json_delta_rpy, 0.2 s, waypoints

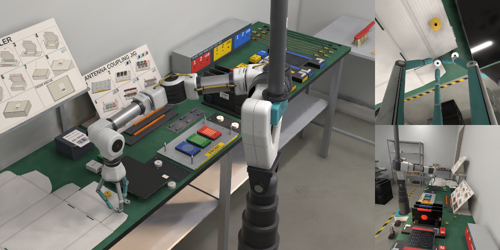R 481 251 17, 0 0 -100, -94 -33 0, 29, tips 0 -21 199, 18 10 199, -18 11 200. Base. Camera -357 1533 1368, 33 -77 -55, -92 -39 0

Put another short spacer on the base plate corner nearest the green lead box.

{"arm": {"position": {"x": -0.4, "y": 0.1, "z": -11.2}, "rotation": {"roll": 0.1, "pitch": -0.1, "yaw": 0.0}, "thumb": {"thumb_x": 0.0, "thumb_y": 0.2, "thumb_z": 0.0}, "index": {"index_x": -0.6, "index_y": -0.4, "index_z": -0.4}, "middle": {"middle_x": 0.2, "middle_y": 0.4, "middle_z": -0.1}}, "base": {"forward": 0.0, "left": 0.1, "turn_left": 0.0}}
